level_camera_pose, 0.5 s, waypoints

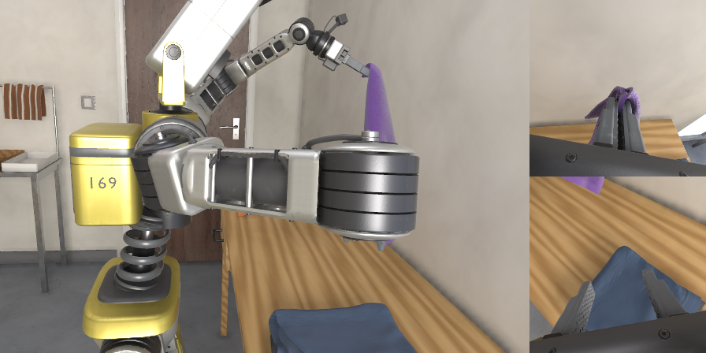R 215 307 748, 35 74 57, 85 0 -52, 60. L 276 -28 1125, 88 47 -9, -11 0 -99, 4. Base. Camera 1363, 1 24 97, 100 -5 0
R554577437535574557585500448060 L569493531588547491489500401004 B500500500

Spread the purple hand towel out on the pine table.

L569493531588547491489500401001 B500500529
